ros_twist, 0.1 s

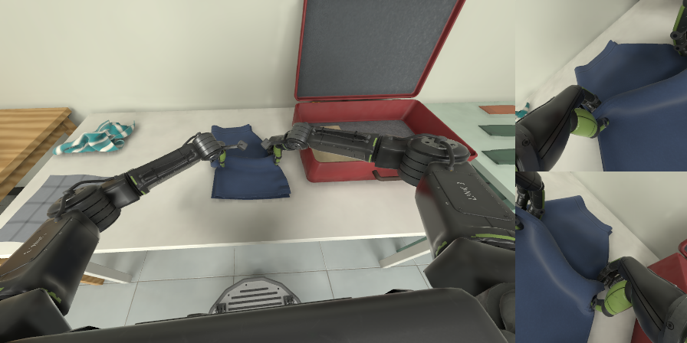R 596 -123 20, -2 8 -100, 98 22 0, 35, tips 15 22 125, 21 74 125, 4 71 126, -13 70 122, -27 72 110. L 591 85 18, 1 -1 -100, -100 -3 -1, 4, tips 17 -39 123, 22 -58 125, 5 -59 125, -13 -55 122, -28 -55 110. Base. Head -6 52. Camera 97 -8 574, 62 -6 -78, -10 -100 0

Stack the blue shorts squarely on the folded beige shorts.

right_twist: {linear: {x: -0.015, y: 0.013, z: 0.007}, angular: {x: 0.29, y: 0.04, z: -0.01}}
right_gripper: {position: 0.055}
right_thumb: {thumb_x: 0.000, thumb_y: -0.114, thumb_z: 0.000}
right_index: {index_x: 0.003, index_y: 0.105, index_z: 0.003}
right_middle: {middle_x: 0.000, middle_y: 0.126, middle_z: 0.002}
right_ring: {ring_x: -0.003, ring_y: 0.089, ring_z: 0.004}
right_little: {little_x: 0.001, little_y: 0.123, little_z: -0.008}
left_twist: {linear: {x: 0.000, y: 0.000, z: 0.000}, angular: {x: 0.00, y: 0.00, z: 0.00}}
left_gripper: {position: 0.000}
left_thumb: {thumb_x: 0.000, thumb_y: 0.000, thumb_z: 0.000}
left_index: {index_x: 0.000, index_y: 0.000, index_z: 0.000}
left_middle: {middle_x: 0.000, middle_y: 0.000, middle_z: 0.000}
left_ring: {ring_x: 0.000, ring_y: 0.000, ring_z: 0.000}
left_little: {little_x: 0.000, little_y: 0.000, little_z: 0.000}
cmd_vel: {linear: {x: 0.000, y: 0.000}, angular: {z: 0.00}}
head: {pan: 0.00, tilt: 0.00}
